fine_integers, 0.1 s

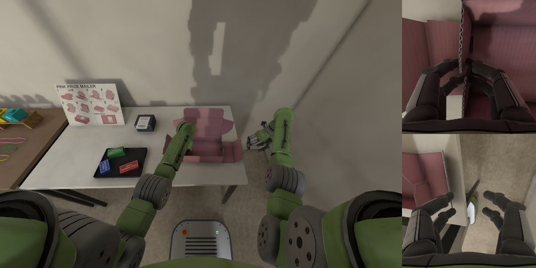R 540 -320 102, 0 25 -97, -2 -97 -25, 54, tips 18 -35 147, 18 35 147, -18 35 146, -18 -36 146. L 567 106 29, 17 13 -98, -1 -99 -14, 0, tips 18 -1 143, 18 -15 143, -18 -9 141, -18 5 140. Base. Head 0 52. Camera 106 -3 780, 62 0 -79, 0 -100 0
53989,-31971,10176,-28917,362,-16,5371,1807,-3498,14659,1842,3473,14692,-1842,3521,14648,-1842,-3561,14623,56659,10570,2865,-29930,380,-2556,0,1821,-87,14296,1842,-1485,14295,-1842,-863,14098,-1842,513,13999,0,0,0,-2,9081

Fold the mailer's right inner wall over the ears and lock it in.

54087,-31706,4789,-28470,344,-118,5398,1831,-3432,14669,1842,3496,14697,-1842,3519,14715,-1842,-3532,14619,56285,10717,1667,-29985,383,-2368,0,1751,-553,14053,1842,-254,13857,-1842,309,13622,-1842,-238,13697,5,9,-2,1,9081
